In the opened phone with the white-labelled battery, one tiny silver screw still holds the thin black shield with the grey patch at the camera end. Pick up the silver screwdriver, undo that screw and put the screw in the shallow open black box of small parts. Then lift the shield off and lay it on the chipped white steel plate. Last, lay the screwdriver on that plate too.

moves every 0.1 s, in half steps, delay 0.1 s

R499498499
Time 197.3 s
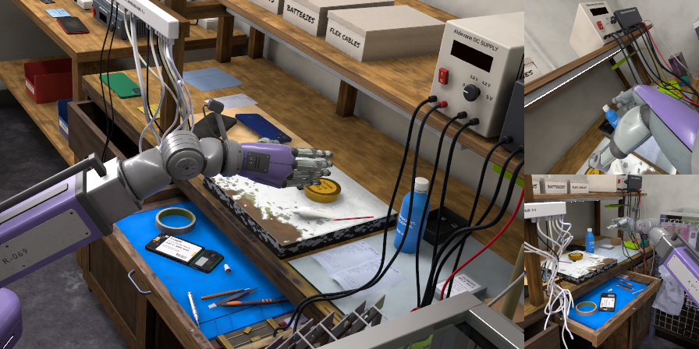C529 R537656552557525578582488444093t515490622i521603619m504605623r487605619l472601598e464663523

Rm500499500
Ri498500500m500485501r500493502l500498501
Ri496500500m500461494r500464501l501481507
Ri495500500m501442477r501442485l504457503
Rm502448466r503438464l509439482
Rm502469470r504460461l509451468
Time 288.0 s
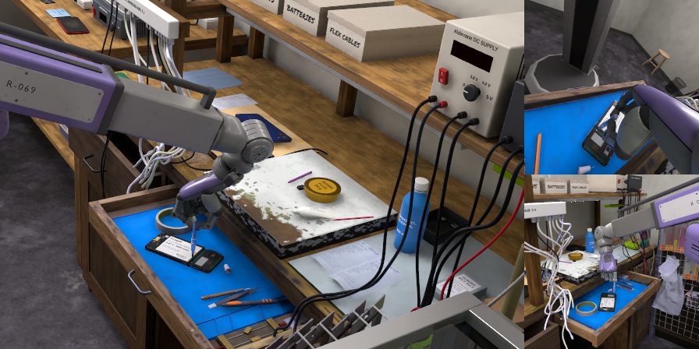C529 R491714567506598483404511524000t518539603i520556603m507533570r492529564l483531556e494653561

R499500499499450499500
R497500500499452499500
R497500500500452500500
R497500497500454500500
R497500497500462500500
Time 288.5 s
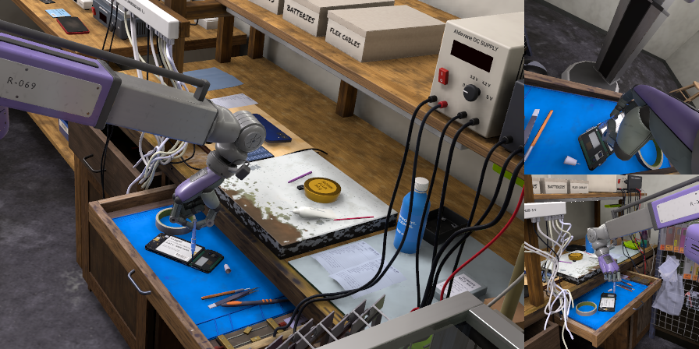C529 R491714567513598487402511482000t518539603i520556603m507533570r492529564l483531556e491653570

R497500497499472499500
R499500499499484499500
R499500499
hold
hold
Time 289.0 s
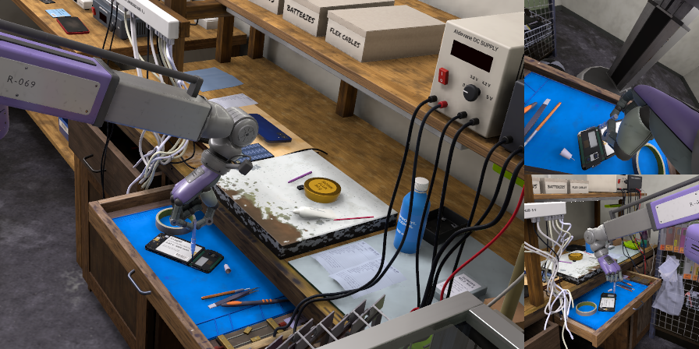C529 R491714567516598489407511465000t518539603i520556603m507533570r492529564l483531556e487653573

R499492499
R499488499500504500500
R500488500500520500500
R501492499500544500500
R503496500503574500500
R503498500503594500500
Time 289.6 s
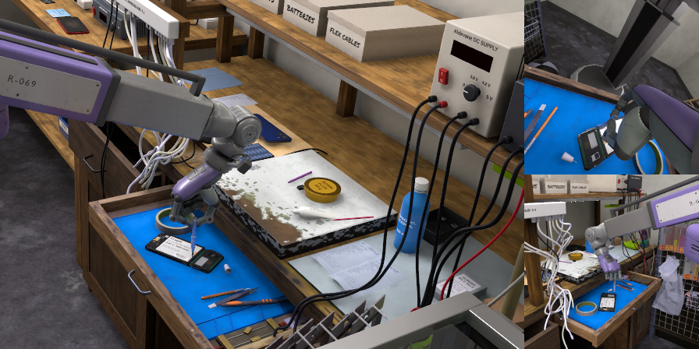C529 R491712567514598487403511479000t518539603i520556603m507533570r492529564l483531556e490652571

R503498500500606500500
R503498497500608500500
R503498497500608500500
R501498496501610499500
R501498496501610499500
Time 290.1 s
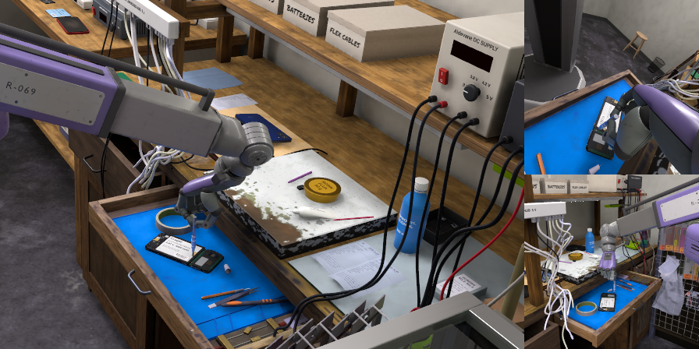C529 R491712567499598481422511562000t518539603i520556603m507533570r492529564l483531556e494651553

R500498494501610499500
R500498494501610499500
R500498494501610499500
R497498494501610499500
R497498494501610499500
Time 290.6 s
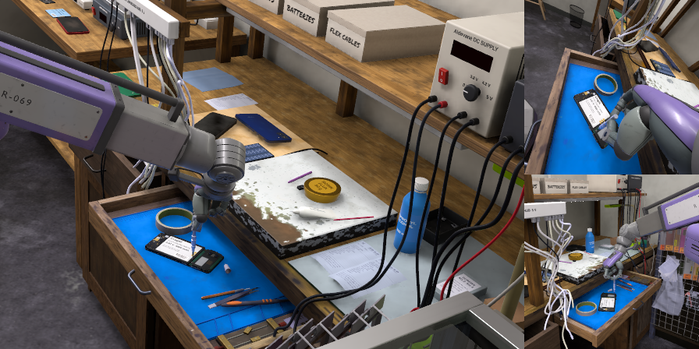C529 R491712567484598489505512599000t518539603i520556603m507533570r492529564l483531556e480650537

R497498494500608497500
R496498496500606497500
R496498496500588497500
R497498497500564497500
R499502499500536497500
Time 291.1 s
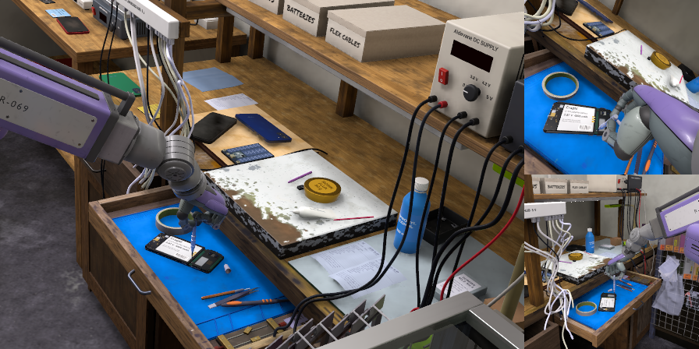C529 R491712566482598506581512558000t518539603i520556603m507533570r492529564l483531556e459649536

R499506499
R499508499
R499506499
R499502499500494500500
R499500499500486500500
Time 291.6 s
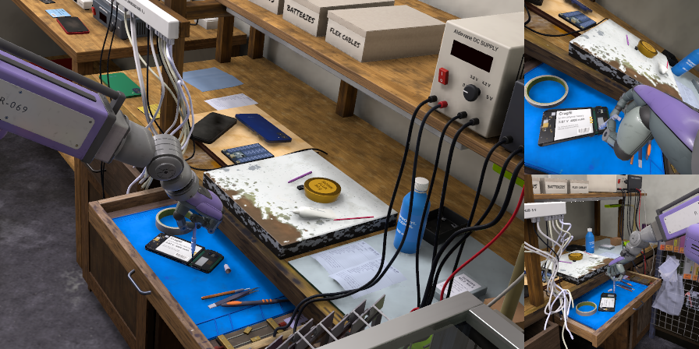C529 R491714566484598509589511544000t518539603i520556603m507533570r492529564l483531556e455650538

R499498499500472500500
R500498500500458500500
R501500499500452500500
R501498499500450500500
R500498500500450500500
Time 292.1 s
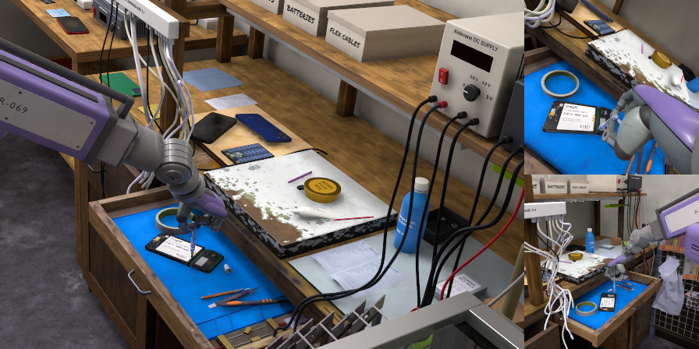C529 R491714566482598504574511566000t518539603i520556603m507533570r492529564l483531556e460650535

R500500500500450500500
R500500500501450501500
R500498500501450501500
R501498499500450500500
R500498500500452500500
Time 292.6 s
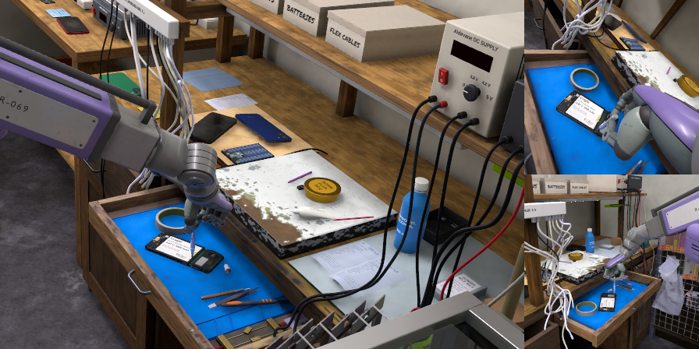C529 R491714566482598496539511591000t518539603i520556603m507533570r492529564l483531556e471651534

R500498500500462500500
R499500501500472500500
R500500500500484500500
hold
hold
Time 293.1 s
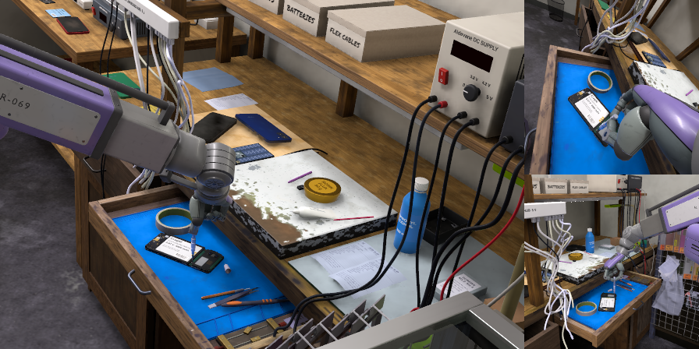C529 R491714567485598491510511599000t518539603i520556603m507533570r492529564l483531556e478652536

hold
R497496500
R497494500
hold
hold
hold
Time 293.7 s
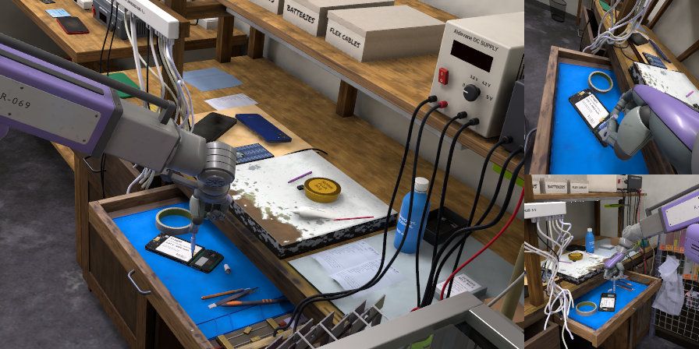C529 R491713567484598491510511599000t518539603i520556603m507533570r492529564l483531556e478651536

R499500499
R499504499
R500502500500494500500
R500500500500486500500
R500500500500472500500
R499500499500460500500
